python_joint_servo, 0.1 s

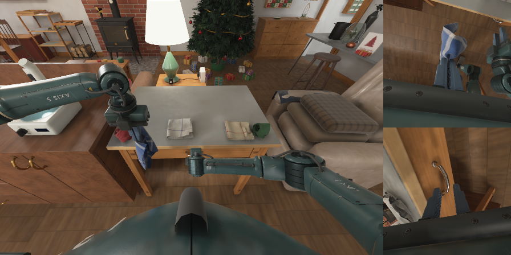R joints 53 15 -97 86 12 -69 1, 497 -20 715, 64 0 -77, -77 -3 -64, 24. L joints 88 47 -88 110 -91 91 63, 430 187 952, -1 0 -100, 2 -100 0, 3. Torso joints 388. Base. Head 0 45. Camera 111 0 1319, 71 0 -71, 0 -100 0
right.servo_j([0.921, 0.270, -1.695, 1.493, 0.212, -1.207, 0.018])
right.gripper.move(0.024)
left.servo_j([1.530, 0.827, -1.533, 1.915, -1.589, 1.589, 1.105])
left.gripper.move(0.003)
torso.move(0.388)
base.move(0.000, 0.000, 0.000)
head.move(-0.001, 0.786)

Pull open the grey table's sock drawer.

right.servo_j([0.912, 0.250, -1.694, 1.431, 0.207, -1.166, 0.013])
